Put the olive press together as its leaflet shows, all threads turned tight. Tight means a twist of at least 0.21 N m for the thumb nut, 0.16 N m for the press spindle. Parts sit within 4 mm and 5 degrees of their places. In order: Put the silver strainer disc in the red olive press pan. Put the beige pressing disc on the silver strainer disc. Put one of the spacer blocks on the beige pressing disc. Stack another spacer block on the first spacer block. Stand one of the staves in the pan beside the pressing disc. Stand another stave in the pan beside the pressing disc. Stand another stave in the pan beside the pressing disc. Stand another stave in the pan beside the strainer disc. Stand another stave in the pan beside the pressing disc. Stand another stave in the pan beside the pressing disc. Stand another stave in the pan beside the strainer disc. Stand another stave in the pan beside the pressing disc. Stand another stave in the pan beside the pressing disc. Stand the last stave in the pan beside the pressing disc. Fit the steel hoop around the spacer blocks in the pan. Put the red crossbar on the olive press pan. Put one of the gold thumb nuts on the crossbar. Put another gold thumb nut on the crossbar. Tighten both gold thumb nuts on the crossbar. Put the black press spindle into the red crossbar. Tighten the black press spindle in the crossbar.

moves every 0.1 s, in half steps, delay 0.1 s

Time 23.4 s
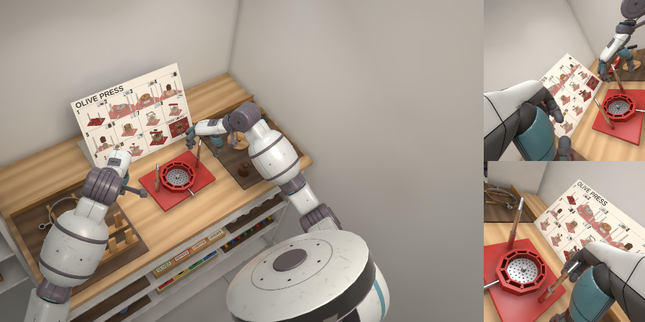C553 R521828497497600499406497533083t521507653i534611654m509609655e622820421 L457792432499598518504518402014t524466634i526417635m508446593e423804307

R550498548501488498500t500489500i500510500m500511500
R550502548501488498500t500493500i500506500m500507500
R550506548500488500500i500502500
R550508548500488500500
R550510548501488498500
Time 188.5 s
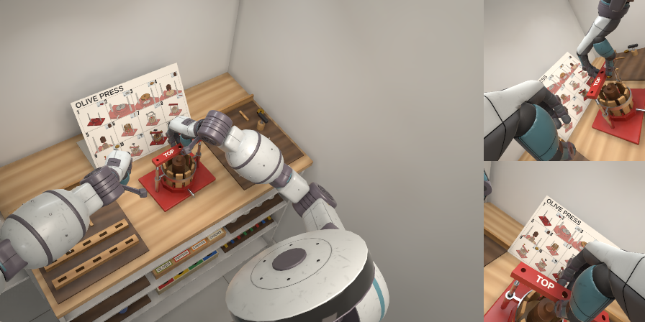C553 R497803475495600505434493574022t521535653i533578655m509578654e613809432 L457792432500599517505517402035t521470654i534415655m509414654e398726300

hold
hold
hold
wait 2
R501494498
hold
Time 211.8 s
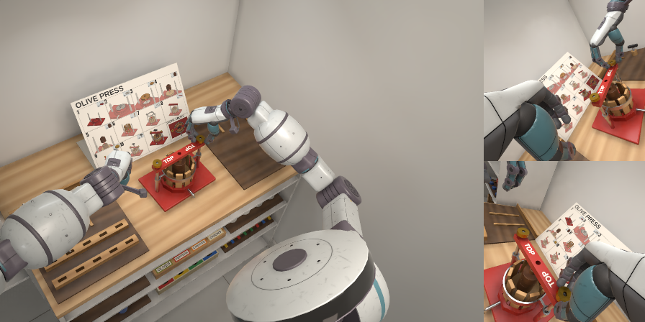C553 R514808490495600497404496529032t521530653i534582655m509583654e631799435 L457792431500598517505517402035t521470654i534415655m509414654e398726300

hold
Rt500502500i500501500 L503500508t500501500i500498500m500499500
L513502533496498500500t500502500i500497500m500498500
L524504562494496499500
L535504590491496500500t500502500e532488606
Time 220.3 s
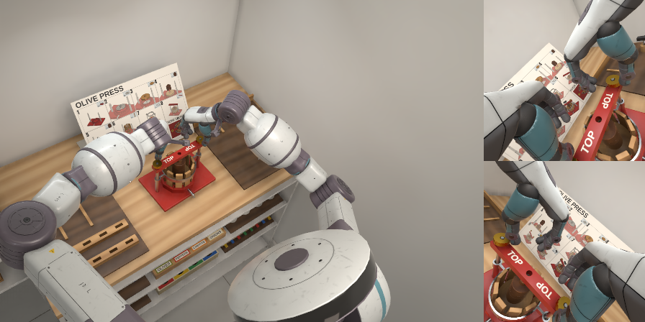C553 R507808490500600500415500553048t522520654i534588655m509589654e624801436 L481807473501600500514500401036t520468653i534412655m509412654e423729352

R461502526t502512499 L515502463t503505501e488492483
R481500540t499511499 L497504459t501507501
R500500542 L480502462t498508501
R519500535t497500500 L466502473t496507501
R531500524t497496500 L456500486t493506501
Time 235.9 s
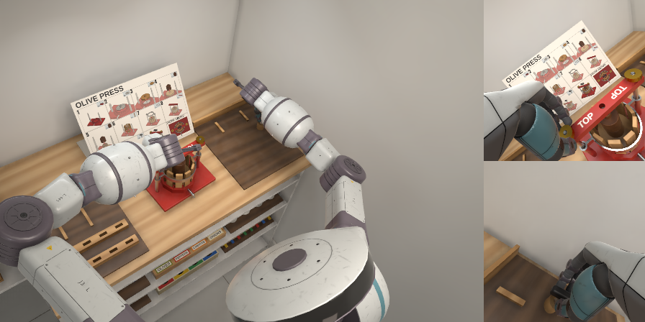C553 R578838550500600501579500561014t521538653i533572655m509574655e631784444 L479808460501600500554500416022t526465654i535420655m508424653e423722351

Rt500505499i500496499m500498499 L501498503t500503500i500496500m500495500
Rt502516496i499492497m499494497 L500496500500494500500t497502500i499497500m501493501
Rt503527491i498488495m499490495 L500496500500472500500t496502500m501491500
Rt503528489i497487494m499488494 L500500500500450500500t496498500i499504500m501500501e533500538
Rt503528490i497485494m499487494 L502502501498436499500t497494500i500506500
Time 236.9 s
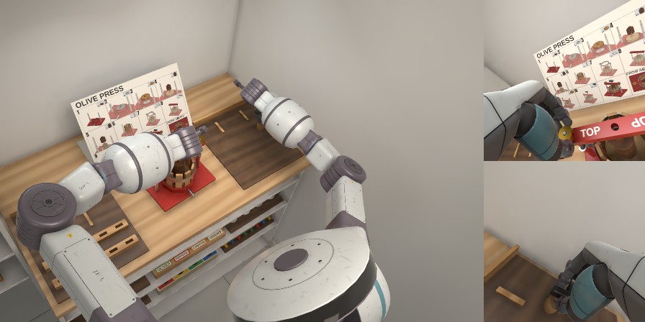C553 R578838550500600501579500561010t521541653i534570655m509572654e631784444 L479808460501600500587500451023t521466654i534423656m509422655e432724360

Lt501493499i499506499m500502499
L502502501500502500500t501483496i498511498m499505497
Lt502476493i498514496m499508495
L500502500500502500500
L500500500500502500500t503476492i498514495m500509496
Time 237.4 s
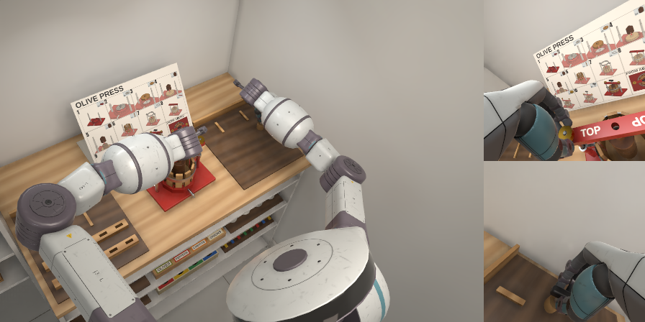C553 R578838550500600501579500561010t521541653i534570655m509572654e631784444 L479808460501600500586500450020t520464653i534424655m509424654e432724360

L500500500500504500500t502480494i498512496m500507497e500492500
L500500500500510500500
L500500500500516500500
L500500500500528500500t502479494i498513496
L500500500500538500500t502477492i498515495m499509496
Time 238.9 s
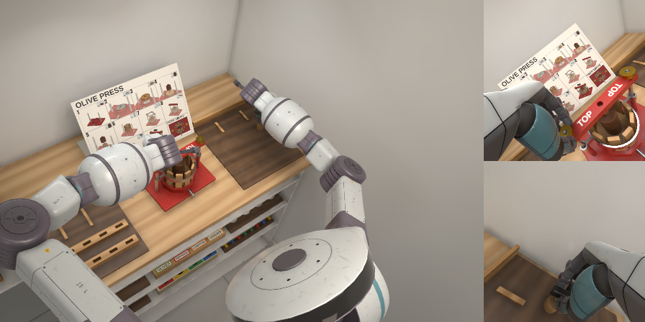C553 R578838550500600501579500561010t521541653i534570655m509572654e631784444 L479808460500600500547500411016t527462653i534423655m508428653e421723349

R500452500 L504498502500486500500t500501500i500499500m500499500e512494512
R498430499499494502500 L504498502500482500500
R493428492497486501500 L502502501500482500500t500500499m500499499
R477418478500476500500 L502500501500484500500i500499500
R458418462500468500500 L502500501500488500500t500502500i500497500m500497500
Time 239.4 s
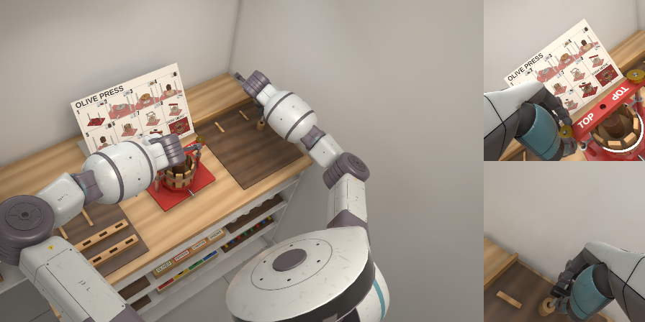C553 R577824549500600500575500566010t521541653i534570655m509572654e635778445 L479808460501600500557500418021t527465653i534421655m507425653e424722352

R445430447499464502500e534478498 Lt499506500i499491499m500491500
R438438440499462502500e529480499 L500498500t496510500i499491499m501487501
R433446435499460502500e521486497 L500498500t496507500i499494499m502488501
R430450433497460501500e512490499 L500490500t496502500m501495501
R428452433497462501500t504528490i496484494e506490501 L498470499
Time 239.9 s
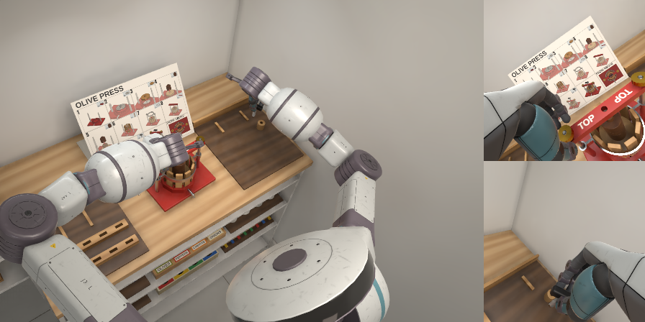C553 R561806535499600501549499587010t521541653i534570655m509572654e641774444 L479807460501600500560500420040t523473653i533412654m509412654e424722352

R426458432497462501500e501492503 L496452494502506501500i500501500
R426454432499462502500 L486438482505516504500
R427454430499462502500 L474442466506526505500e461460437
R425456429496462503500 L460458448507532503500e447472415
R423456430496462503500 L452466437507534503500
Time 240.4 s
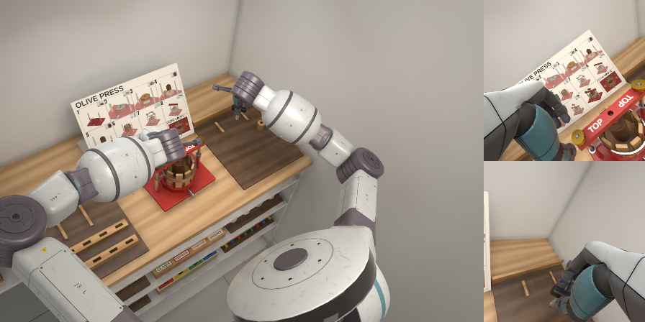C553 R543795517499600500517500599010t521541653i533570655m509572654e640772445 L476795455498600504549504413038t522472653i533413654m509412654e417714341

R423458430499460502500 L448482433507536503500
R424462431499460502500 L448492433510536502500e441506386
R424462431499462502500e470496512 L448500433511534501500e447510382
R425466429497462501500e464496511 L449502434509532500500
R423468428497462501500e459498512 L453502440508530502500
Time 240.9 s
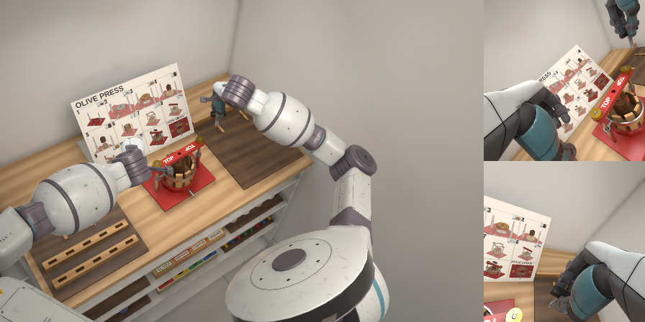C553 R523785499498600499482500598010t521541653i533570655m509572654e633772448 L463791439498599513520514403038t522472653i533413654m509412654e403715312

R423478428497462501500e457504511 L463504452506524501500
R423492430497462501500e456508508 L478506472503514499500
R423502433499462502500
R433524441499464502500
R446546450497468501500
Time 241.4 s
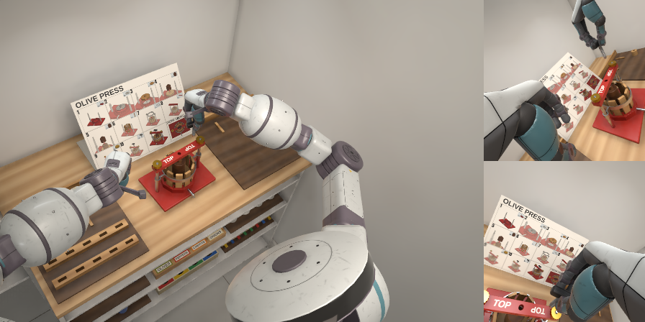C553 R503781481498600498450501587010t521541653i533570655m509572654e622774450 L456792431499598518505518402038t522472653i533413654m509413654e399716300

R466556468497476501500
R484552483499484502500
R497534496
hold
hold
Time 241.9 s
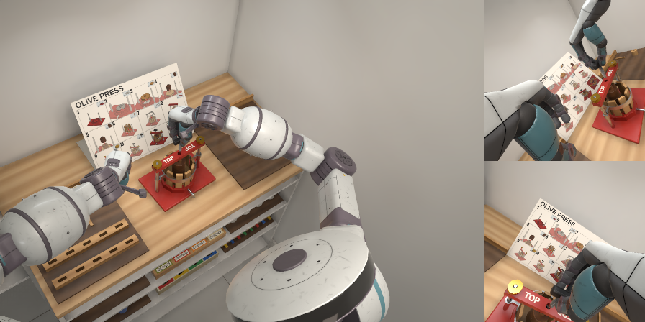C553 R497793475498600497437501578010t521541653i533570655m509572654e622779448 L457792431500598517506517402038t522472653i533413654m509413654e399716300

R500500500
hold
hold
R500510500504504502500
R499518497505506503500
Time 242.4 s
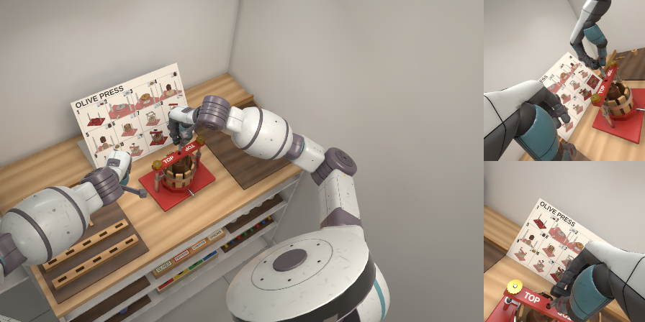C553 R497793475498600497437501578010t521541653i533570655m509572654e622780448 L457792431500599517506517402038t522472653i533413654m509413654e399716300

R499522497505506503500
R500516500
R500518500
R500518500
hold
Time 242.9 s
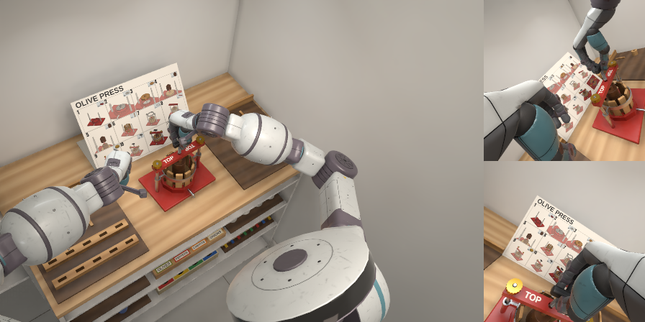C553 R496798475497600500440498580010t521541653i533570655m509572654e624782446 L457792431500598517506517402038t522472653i533413654m509413654e399716300

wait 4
Rt502514496i499491497m499494498
R500498500t500501500i500499500m500499500
Rt500499500i500501500m500501500
hold
Rt500500499i499501499m500501499
Rt500500499
R501496498499500497500t500496500i499505500m500505500
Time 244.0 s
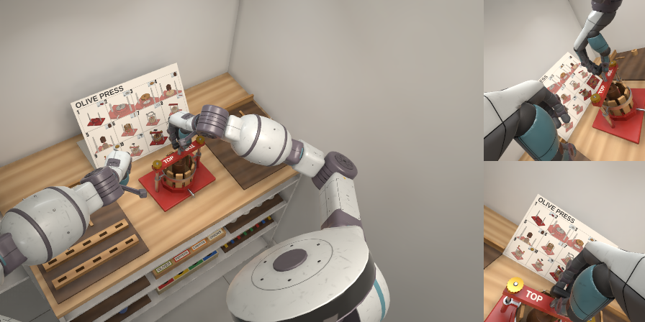C553 R496798475497600500440498580014t521538653i533572655m509574654e623782446 L457792431500599517506517402038t522472653i533413654m509413654e399716301

R499494497499500493500t500492500i500513499m500509500
R495496496t500489500i500516499m500512500
R494500495t500489500i501513499m500511500
R489500490t500489500i501510500m500511500
R484498488t500489500i500509500m500510500
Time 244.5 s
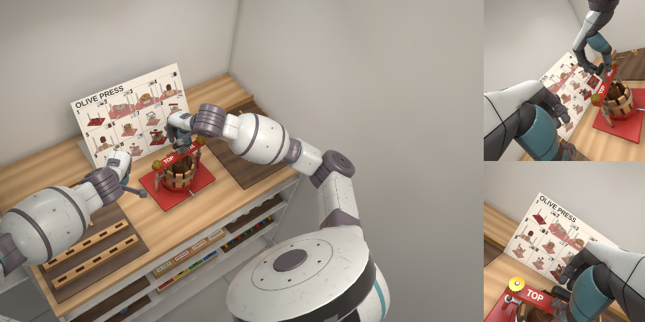C553 R496798474500600500440500580041t521527653i533589654m509588654e620782447 L457792431500599517506517402038t522472653i533413654m509413654e399716301

R475498492500496500500m500508500e477496507
R468498502500494500500t500496500
R459500521500492500500
R459502536500492500500t500501500
R472500549500492500500
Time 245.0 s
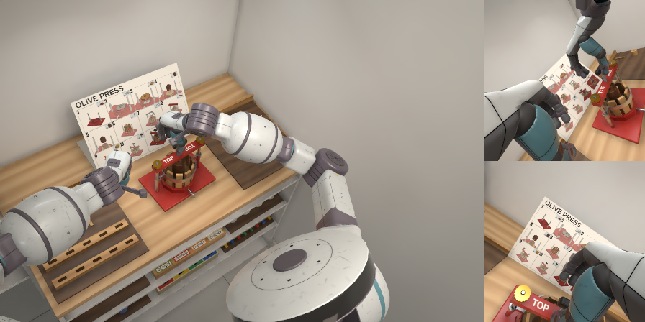C553 R488798475500600500436500577059t521517653i533596654m509597654e613781449 L457792431499598517506517402038t522472653i533413654m509413654e399716301

R491500556500490500500
R515500553500490500500t498503500
R532500544501490503500
R546502524501490503500t494502500
R552504503500488500500t494498500
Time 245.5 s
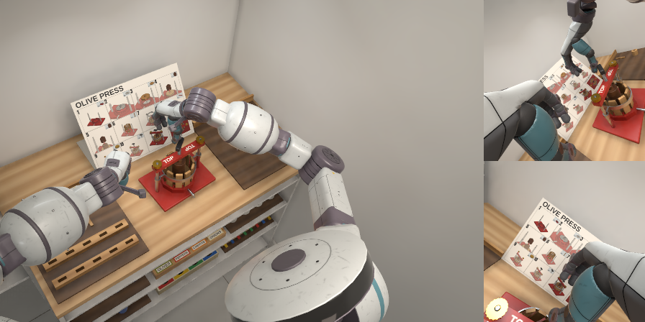C553 R488797487500600500431500572054t524522653i533597654m509597654e616780449 L456792431500598517506517402038t522472653i533413654m509413654e399716300

R545504479500490500500t495496500
R531502462500490500500t497495501
R507502448500490500500t499495501
R488502446500490500500t501496501e503500499
R467502453500490500500t502497500
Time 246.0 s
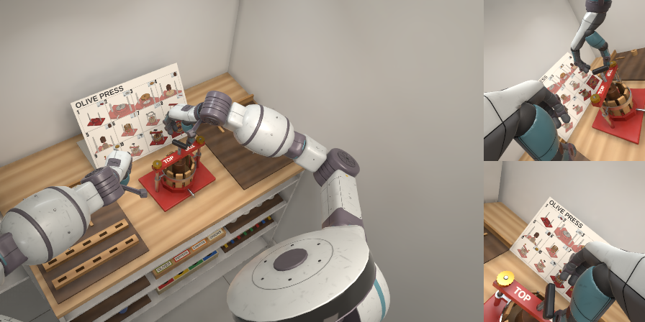C553 R496798480500600500424500565057t518519654i533597654m509597654e624780447 L457792431499598517506517402038t522472653i533413654m509413654e399716301

R455500470500490500500t503498500
R446502488498490499500t504499500
R447502510498490499500t504501500
R457500530500490500500t504503500
R473500543500490500500
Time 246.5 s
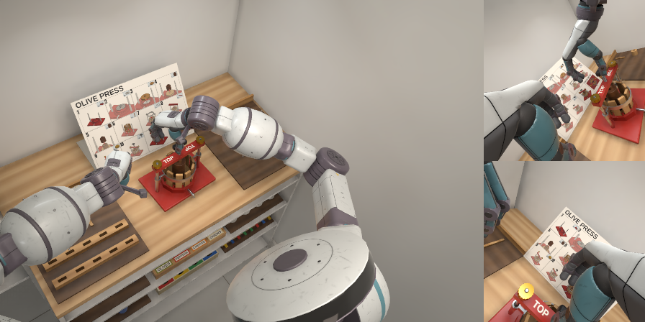C553 R484798476500600499418501558062t521514654i533597654m509597654e613781449 L457792431499599517506517402038t522472653i533413654m509413654e399716301

R497502549499492502500t501505499
R517502548501492503500t499505499
R537502538502490501500t498504499
R549502519500490500500t497502500
R553502496500490500500t496500500
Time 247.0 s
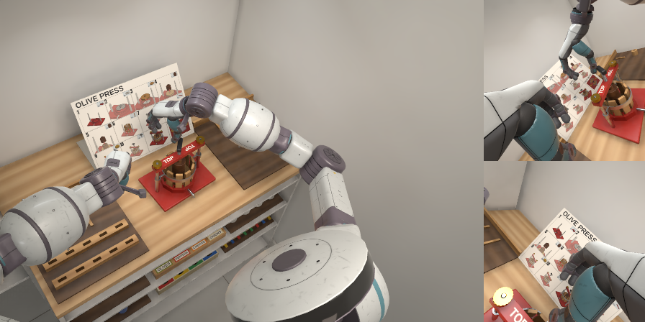C553 R486799486500600500414500551054t524522653i533597654m509597654e616779449 L456792431500598517506517402038t522472653i533413654m509413654e399716300

R549502477500490500500t496498500
R536502457500490500500t497496500
R517500446500490500500t499495501e531496495
R491502445500490500500t500495501
R471502453500490500500t502496501
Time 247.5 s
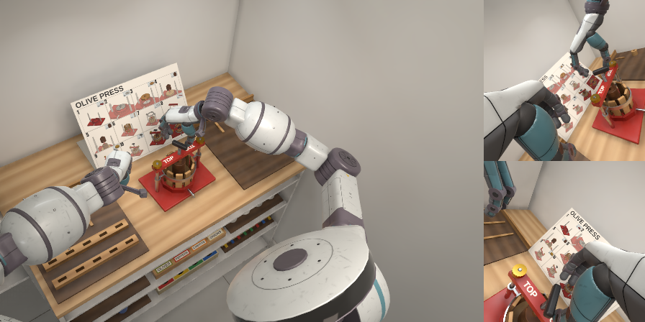C553 R495799477500600500410500543056t519520653i533597654m509597654e626778448 L457792431500598517506517402038t522472653i533413654m509413654e399716300

R454504467498490499500
R447502486498490499500t504499500
R447500508500490500500t504501500
R456500528500490500500t503503500
R473500543499492502500
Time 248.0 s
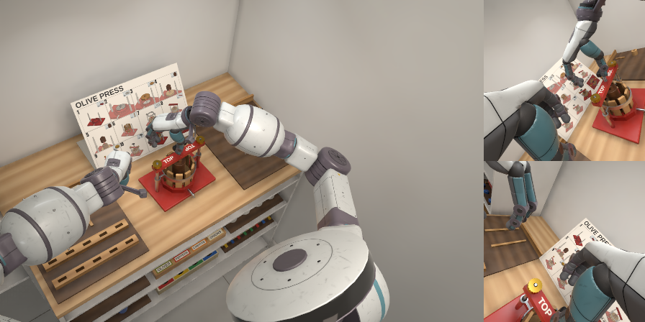C553 R483799473500600500406500534062t522514654i533597654m509597654e614780449 L457792431499599517506517402038t522472653i533413654m509413654e399716301

R494502550499492502500t500505500
R517502548502490501500t498505499
R536502537502490501500
R549502519500490500500t496501499
R555502500500490500500t496498500
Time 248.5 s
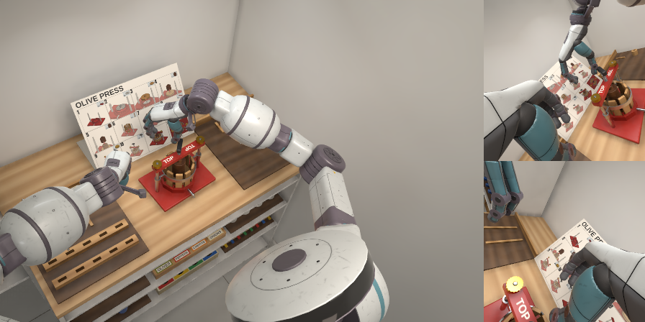C553 R485800484500600500404500527054t524523653i533597654m509597654e616779449 L456792431500598517506517402038t522472653i533413654m509413654e399716300

R550500475500490500500
R538502456500490500500t498496501
R515502445500490500500t500495501
R493502446500490500500
R470502452498490499500t502497500
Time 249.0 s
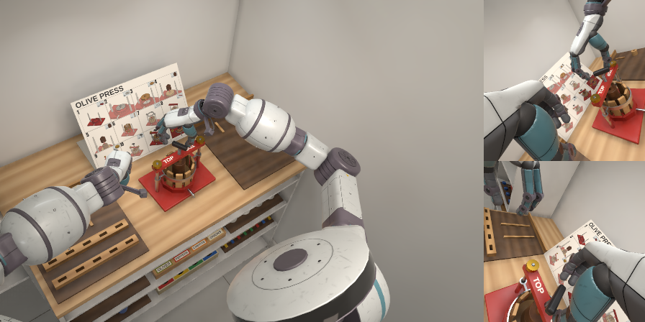C553 R494800475500600500402500518057t518519653i533597654m509597654e625779447 L457792431499598517506517402038t522472653i533413654m509413654e399716300

R456502466498490499500t503499500e463502507
R447500486498490499500t504500500
R448500506500490500500t503502500
R459500527500490500500t502504500
R474502541500490500500t501505500
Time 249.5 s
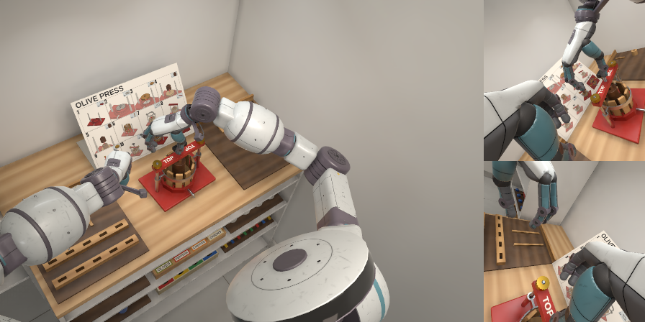C553 R482800471500600500400500509062t523515653i533597654m509597654e613780449 L457792431499599517506517402038t522472653i533413654m509413654e399716301

R495502548499492502500t499505500
R514502549499490502500t498504500
R537504538500490500500t497501500
R550502521502490501500t496499499
R555502497502490501500
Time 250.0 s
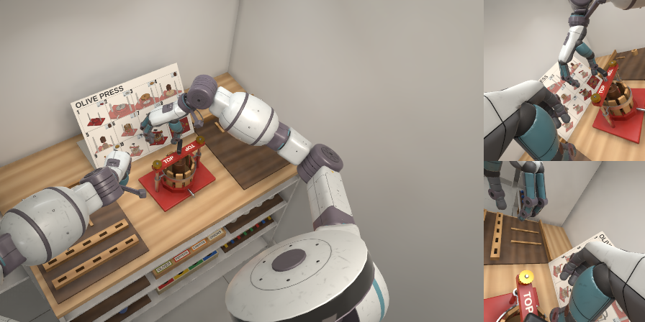C553 R485801481500600499400500500054t523523653i533597654m509597654e614779450 L456792431500598517506517402038t522472653i533413654m509413654e399716300

R551502477500490500500t498501500i500499501m500498500
R536500457500490500500t500503501i500496501m500495500
R518502449498490499500t501503501i500492501m500492500
R500502453498492499500t502504500i501495500m500495500
R489502464498494499500t503499500i500494500m500495500
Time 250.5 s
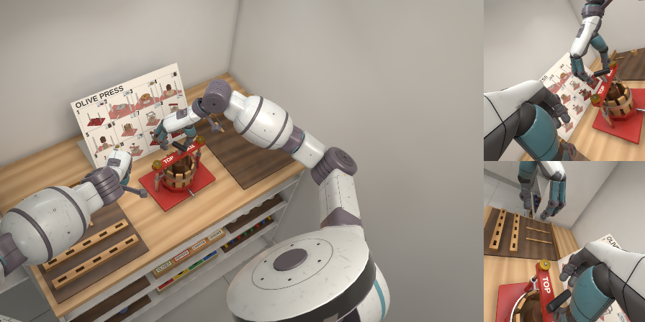C553 R494801473500600500400500491047t519524653i533591655m509591654e622779448 L457792431500598517506517402038t522472653i533413654m509413654e399716301

R488500479t503503500i500498500m500499500
Rt503511498i499494499m500496499
R500500500500500500500t503523495i499491497m499492497
R500500500t503529493i499487497m499489496
Ri499491498
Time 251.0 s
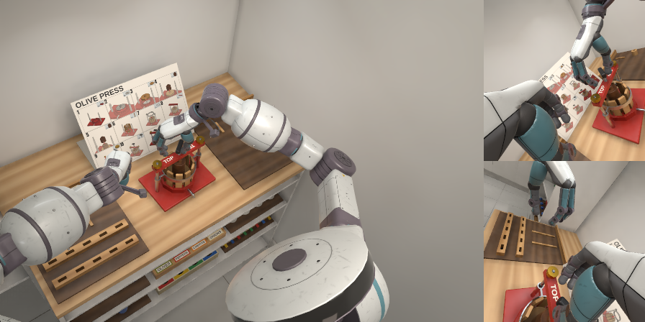C553 R492801469500600499401500489030t522533652i533582653m509584653e622780448 L457792431500599517506517402038t522472653i533413654m509413654e399716301

Rt501520495i500493499m500493499
Rt498490503i501510503m501507504
Rt497487503m501509504
Rt497485503i501510502
hold
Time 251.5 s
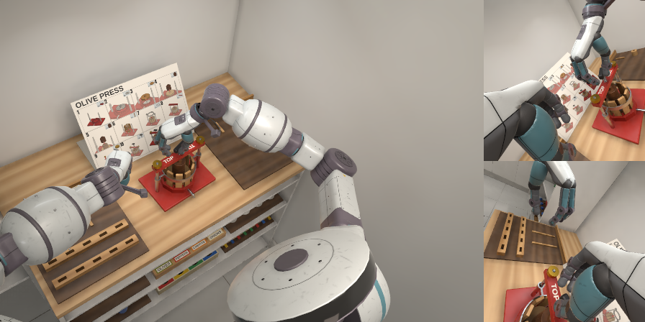C553 R492801469500600499401500489034t522530654i533585655m509585654e621780448 L457792431499598517506517402038t522472653i533413654m509413654e399716300

Rt500505500i500498500m500499500
R506500505500512500500t500512499i500495500m500495500
R506500510500526500500
R506502510500536500500t500504499i500494500m500495500
R506502512502538501500i500495500m500495500e523494498
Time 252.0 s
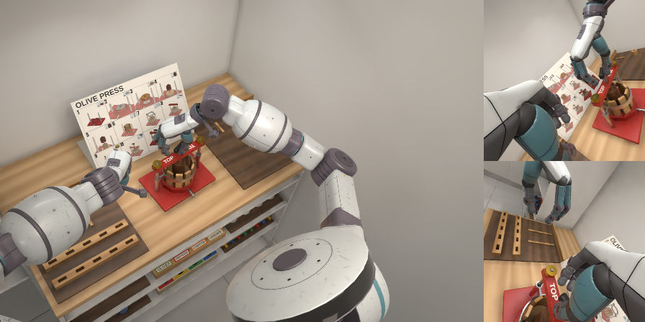C553 R493801471500600499400500501026t522535654i533581655m509582654e624780447 L457792431499598517506517402038t522472653i533413654m509413654e399716301

R506502512502538501500i500495500m500495500
R507500514500538500500i500494500m500495500
R507502512500536500500i500495500m500495500
R507500512502536501500i500494500m500495500
R506502510502536501500i500499500m500495500
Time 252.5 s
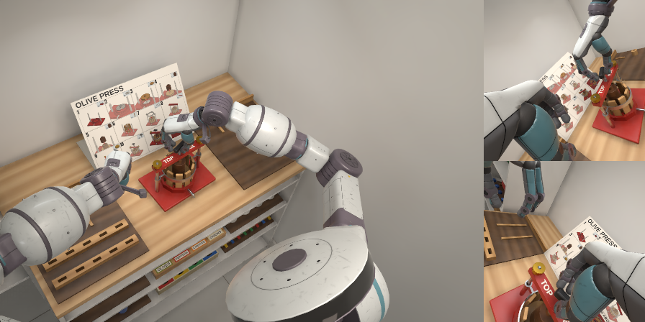C553 R495802474500600499406500534019t521535653i534574655m509574655e627780447 L457792431500599517506517402038t522472653i533413654m509413654e399716301

R506502510500536500500m500495500
R504502506500526500500m500495500
Rm500498500
R502502501501514498500t501509498i499494498m499496497
R502502501501530498500t502520495i498489496m499492495
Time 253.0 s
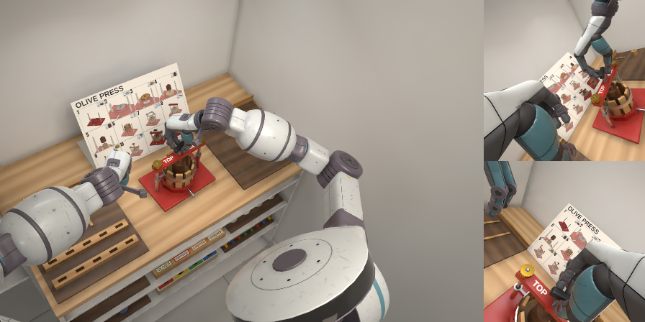C553 R495802475499600499416500554016t521535653i534573655m509570655e627781446 L456792431500598517506517402038t522472653i533413654m509413654e399716300

R502500501500550500500t503528491i498485495m499487493
R504500502500568500500i498489496m499486493
R504500502500578500500t504526491m498484492
R504500502501580498500t505526491m497483492e437516503
R504500502501568498500i499492497
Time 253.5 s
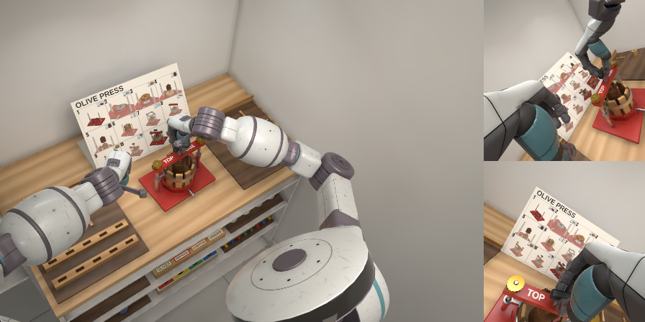C553 R496802476499600499455500589010t518539652i532566653m510573655e617785447 L456792431500599517506517402038t522472653i533413654m509413654e399716300

R504500502501552498500
R506500501501532498500t511526491m498482492
Ri499496499
Rt515527492
hold
